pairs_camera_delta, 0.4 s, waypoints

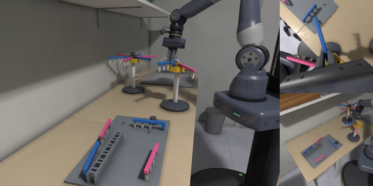R 162 -167 1013, -16 98 15, -74 -22 64, 11. Base. Camera 1178, 0 -95 -31

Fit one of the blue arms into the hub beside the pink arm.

position x=+0 y=+10 z=+3 rotation rx=+0.2 ry=+0.0 rz=-0.1 grip=-11 | base forward=+0 left=+0 turn_left=+0.0
